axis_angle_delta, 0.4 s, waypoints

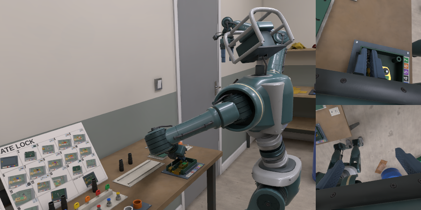R 311 -358 504, 0 0 -100, 0 -100 0, 110. L 399 51 28, 0 -71 -71, -100 -1 0, 9. Base. Camera -288 1181 595, 58 -79 -21, -81 -58 -5

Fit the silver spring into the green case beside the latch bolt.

right position: 0.0 0.0 0.0
left position: -0.1 0.0 -0.1; gripper: 2.4
base: 0.0 0.0 0.0
